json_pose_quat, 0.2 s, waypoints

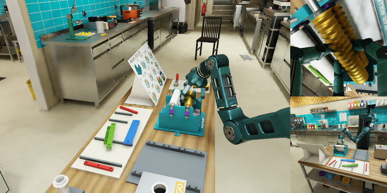R 238 -512 131, 30 -15 -94, -6 98 -17, 36, tips 0 -22 150, 30 17 153, -19 11 150. Base. Camera 554 308 603, -13 -88 -47, -99 16 -3
{"arm": {"position": [0.238, -0.512, 0.131], "rotation": [0.149, -0.041, 0.985, -0.083], "gripper": 0.036, "thumb": [0.000, -0.022, 0.150], "index": [0.030, 0.017, 0.153], "middle": [-0.019, 0.011, 0.150]}, "base": [0.000, 0.000, 0.000]}

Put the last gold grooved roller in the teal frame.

{"arm": {"position": [0.237, -0.512, 0.132], "rotation": [0.149, -0.041, 0.984, -0.083], "gripper": 0.021, "thumb": [0.000, -0.017, 0.147], "index": [0.010, 0.006, 0.144], "middle": [-0.010, 0.006, 0.145]}}
